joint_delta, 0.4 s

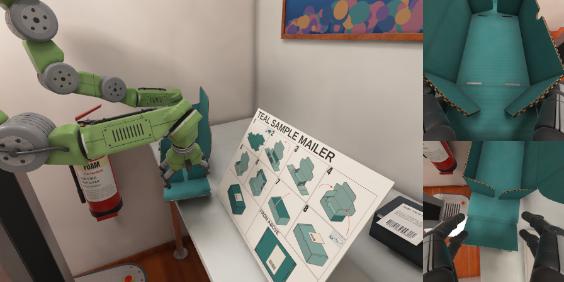R joints -1 -35 81 50 66 -114 35, 442 -69 86, 2 48 -88, 99 8 7, 100, tips 18 -58 146, 18 58 147, -18 57 146, -18 -58 147. L joints 30 7 47 22 81 -128 11, 472 260 19, -6 -68 -73, -100 9 0, 126, tips 19 88 138, 18 -92 135, -18 -86 139, -18 84 140. Torso joints 736. Base. Camera 375 -710 490, 22 88 -42, 96 -27 -7

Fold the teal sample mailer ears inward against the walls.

R498518478517499464357474t500510500i500482494m500481492r500518494 L502494499504500504493500t500498501i500500501m500500499r500499501 B500500500
